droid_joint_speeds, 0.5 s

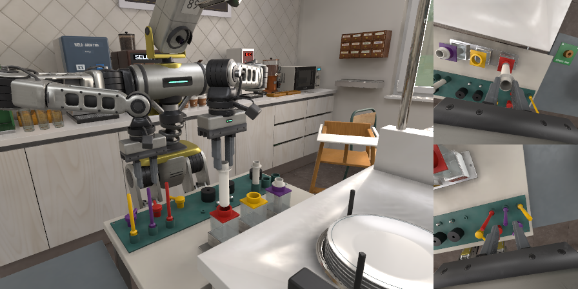R joints 98 64 -107 131 -93 81 -113, 325 -226 973, 0 0 -100, 1 -100 0, 30. L joints 92 -10 -85 51 89 -95 63, 493 -93 1044, 0 0 -100, 2 -100 0, 25. Torso joints 459. Base. Camera 977 -457 1279, -78 56 -30, 59 81 -2

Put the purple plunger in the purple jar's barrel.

[-0.17, -0.06, -0.18, -0.07, -0.26, -0.21, 0.03, 0.86, -0.16, 0.01, -0.07, 0.03, -0.10, 0.13, 0.01, 0.81, 0.002, 0.000, 0.000, 0.000]
